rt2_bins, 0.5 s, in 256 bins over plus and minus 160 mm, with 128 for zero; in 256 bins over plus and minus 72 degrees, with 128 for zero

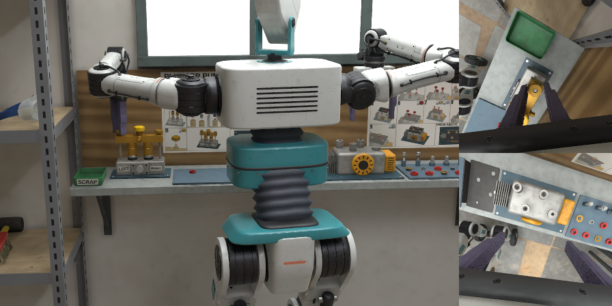R 311 -402 221, 0 0 -100, 0 -100 0, 128. L 545 433 162, 0 0 -100, 87 49 0, 34. Base. Camera -1679 457 631, 95 -18 -25, -19 -98 -1

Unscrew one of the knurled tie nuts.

0 128 128 128 128 128 128 0 128 128 128 128 128 26 187 128 128 128
